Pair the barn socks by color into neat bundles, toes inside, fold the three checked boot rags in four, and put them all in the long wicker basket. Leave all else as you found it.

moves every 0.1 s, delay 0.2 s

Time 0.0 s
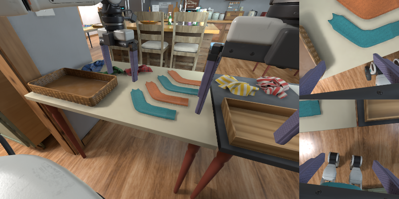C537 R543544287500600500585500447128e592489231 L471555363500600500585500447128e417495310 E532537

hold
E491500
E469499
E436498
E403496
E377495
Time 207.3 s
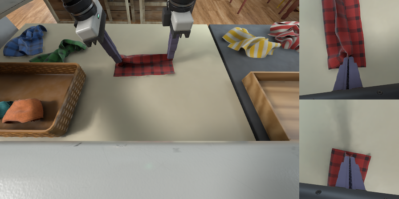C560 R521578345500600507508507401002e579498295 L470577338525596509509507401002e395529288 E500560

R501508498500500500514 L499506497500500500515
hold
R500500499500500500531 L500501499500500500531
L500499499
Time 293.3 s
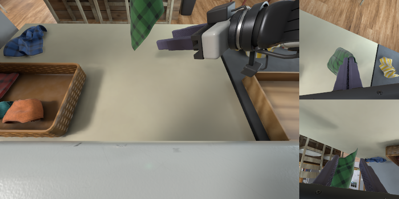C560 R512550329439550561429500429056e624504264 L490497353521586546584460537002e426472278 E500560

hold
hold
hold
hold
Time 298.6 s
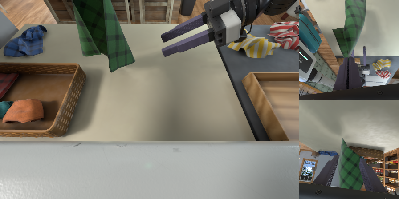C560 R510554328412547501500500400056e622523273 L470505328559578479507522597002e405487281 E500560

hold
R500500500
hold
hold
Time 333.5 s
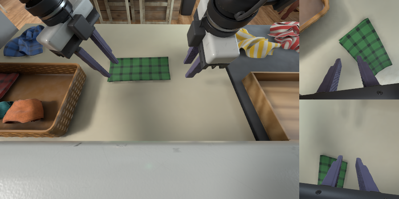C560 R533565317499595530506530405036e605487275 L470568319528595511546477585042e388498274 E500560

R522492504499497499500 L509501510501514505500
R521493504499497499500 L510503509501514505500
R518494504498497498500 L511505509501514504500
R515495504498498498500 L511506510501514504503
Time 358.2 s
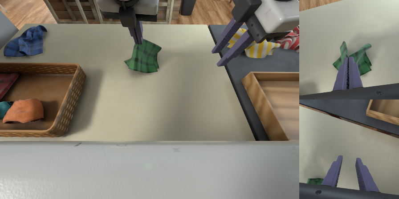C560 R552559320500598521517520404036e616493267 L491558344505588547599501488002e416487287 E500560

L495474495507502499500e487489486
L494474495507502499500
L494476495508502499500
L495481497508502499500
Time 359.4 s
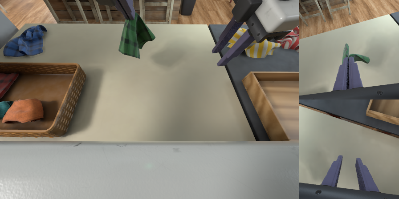C560 R552559320500598521517520404036e616493267 L487539341511574566598500483002e407481277 E500560

hold
hold
hold
hold
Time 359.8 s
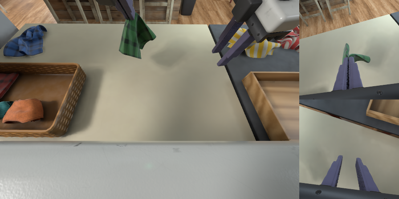C560 R552559320500598521517520404036e616493267 L487539341511574566598500483002e407481277 E500560

hold
hold
hold
hold
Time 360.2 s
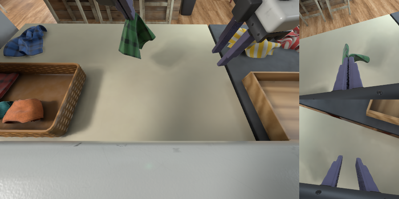C560 R552559320500598521517521404036e616493267 L487539341511574566598500483002e407481277 E500560

hold
hold
L501502494499499500500
L503505488498499500500
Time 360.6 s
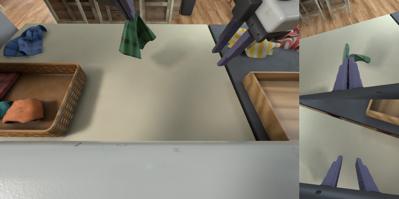C560 R552559320500598521517520404036e616493267 L487539341511574566598500483002e407481277 E500560

L505507484497499501500
L506508482497498501500
L505509484497498501500
L505511487496499500500e507496501
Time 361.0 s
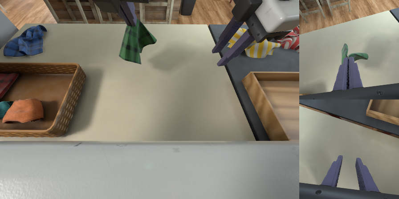C560 R552559320500598521517520404036e616493267 L489541334509577563599500485002e409479277 E500560

L503514494494498500500
L501516501493498501500
L501519505493498501500
L501521506493498501500
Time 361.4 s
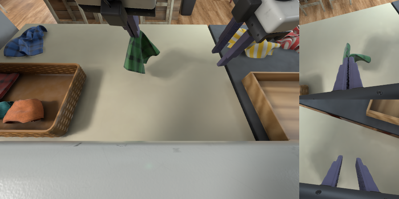C560 R552559321500598521517521404036e616493267 L490548331507582557599500488002e413480280 E500560

L501522506493498501500
L500521508493498500500
L500521511492498500500
L500522514491497501500
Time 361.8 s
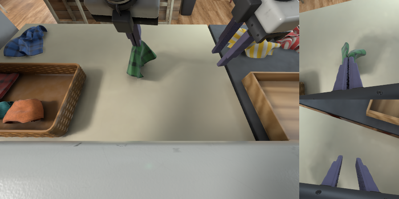C560 R552559320500598521517521404036e616493267 L490557334504588548600500491002e415485285 E500560

L500523517490497501500
L500523519490498501500e514515513
L500523521491498501500
L500522521491498501500
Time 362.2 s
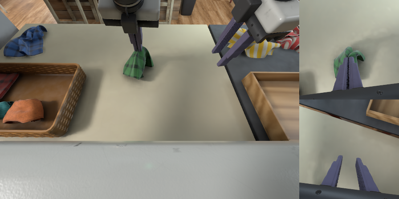C560 R552559320500598521517521404036e616493267 L490567341501594534600501495002e421491291 E500560

L499522523492498501500
L500521525493498500500
L500520526493498500500
L500519526493498499500
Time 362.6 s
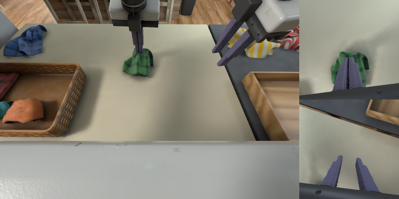C560 R552559320500598521517521404036e616493267 L490576352499598521600501497002e428501297 E500560

L500516523493498499500
L500512518494499500500
L501507509
L500503503500499500500
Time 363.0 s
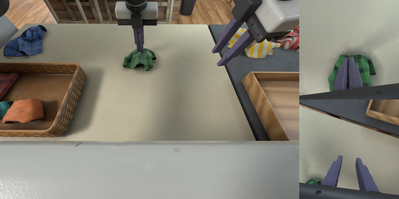C560 R552559320500598521517521404036e616493267 L490583361500600509600500500002e438511301 E500560

hold
hold
hold
hold
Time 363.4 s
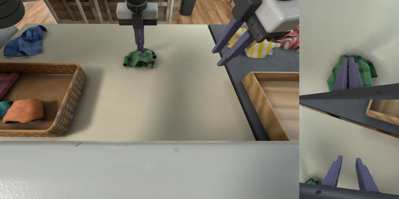C560 R552559320500598521517521404036e616493267 L490584362500600509600500500002e439511301 E500560

R497501500501505504500 L500499500500500500510
R492502501502510507500 L500499500500500500514
R489503501502511508500 L500498500
R486503501502511508500e501499498 L500498501500500500522
R484504501503511508500 L500497500
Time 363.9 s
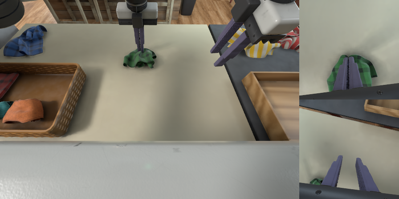C560 R549559321495597523504523403036e618494267 L490584362500600509600500500002e439511301 E500560

R481504500503511508497 L500496499500500500505
R480505500502512509500 L499488499
R479505501502511509500 L499481499500500500503e500488497
R478505501503511508500 L498478497
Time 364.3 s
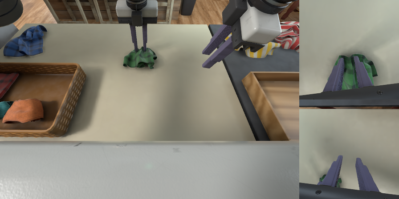C560 R542561321488595528484526405033e617494267 L490581362500600509600500500026e439510301 E500560

R478506501503511508500 L496481496
R478506501503511508500 L492489493499499498500
R479506501502511509500 L490496489498498496500
R480506501502511509500e492495505 L487499485497498495500
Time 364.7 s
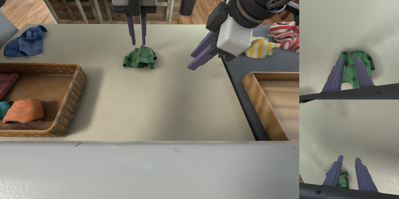C560 R532564321482592535465527410033e614493270 L488573360501600509600499501029e435505300 E500560

R482506502503512508500e491495506 L484500483497498496503
R483507503503513508500e490498509 L482500482497498496500
R483509504503513509500e491500510 L482500482497498495500
R483510506503513510500e489501511 L483500482497498495500
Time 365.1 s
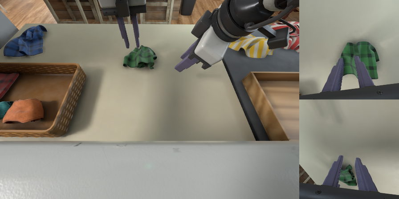C560 R524567322478588542446525420033e610491274 L481573353507600505600492504032e422504297 E500560

R483511507503513510497e487502513 L484500483497498495500
R483512508503513510500 L487500486497498495500
R483512508503513510500 L490500490497498496500
R484512508503514510500 L495501494
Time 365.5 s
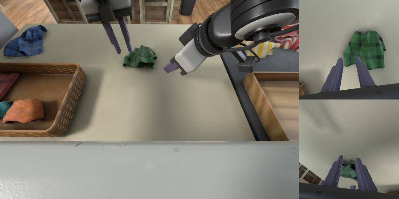C560 R516572325474582551428519433033e604492280 L475573346515599502599485508032e409505293 E500560

R485511508503514509500
R486510508503513509500
R487509508503513510500
R490507506503513510500e485513513
